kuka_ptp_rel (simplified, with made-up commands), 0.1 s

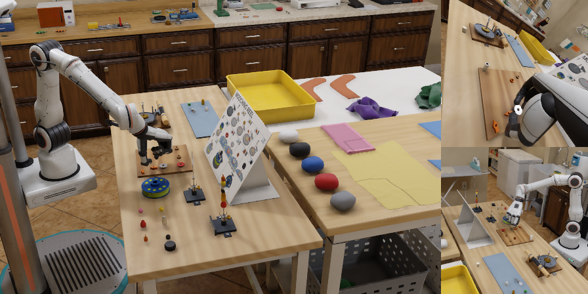R joints 65 5 113 18 81 -133, 361 -333 43, 1 -1 -100, 90 44 1, 10, tips 24 44 154, 25 89 157, 9 62 105, -14 57 94, -30 56 85. Torso joints 383. Base. Camera -260 -1877 999, 45 75 -48, 85 -52 -2

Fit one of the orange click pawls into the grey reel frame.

PTP_REL {A1 -0.43, A2 1.55, A3 -1.66, A4 -2.20, A5 2.89, A6 -4.00}
GRIP(10.1)
